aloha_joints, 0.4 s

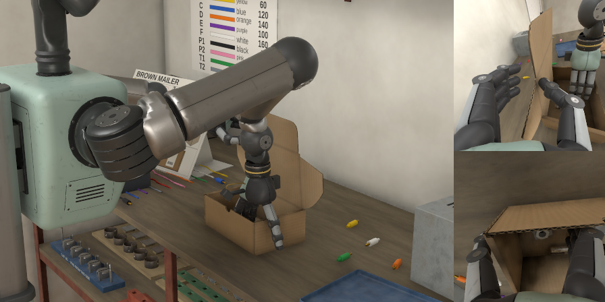R joints 112 14 -125 103 -57 11 92, 511 -63 887, 5 -1 -100, 9 100 0, 126, tips 0 -76 145, 23 74 146, 0 74 147, -23 74 147. L joints 80 62 -91 101 -9 29 144, 626 114 1067, 32 -92 -22, -91 -24 -34, 31, tips 0 25 145, 23 -23 147, 0 -23 147, -23 -23 146. Torso joints 713. Base. Camera -498 -1326 1591, 56 77 -30, 81 -59 -1
[1.388, 1.083, -1.591, 1.765, -0.158, 0.511, 2.521, 0.24, 0.000, 0.025, 0.145, 0.023, -0.023, 0.147, 0.000, -0.023, 0.147, -0.023, -0.023, 0.146, 1.948, 0.240, -2.179, 1.799, -0.997, 0.193, 1.604, 1.00, 0.000, -0.076, 0.145, 0.023, 0.074, 0.146, 0.000, 0.074, 0.147, -0.023, 0.074, 0.147, 0.713, 0.000, 0.000, 0.000]

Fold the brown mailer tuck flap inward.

[1.380, 1.043, -1.623, 1.768, -0.118, 0.464, 2.508, 0.24, 0.000, 0.025, 0.145, 0.023, -0.023, 0.147, 0.000, -0.024, 0.147, -0.023, -0.023, 0.147, 1.896, 0.227, -2.201, 1.773, -0.971, 0.150, 1.593, 1.00, 0.000, -0.076, 0.145, 0.023, 0.074, 0.147, 0.000, 0.073, 0.147, -0.023, 0.073, 0.147, 0.713, 0.000, 0.000, 0.000]
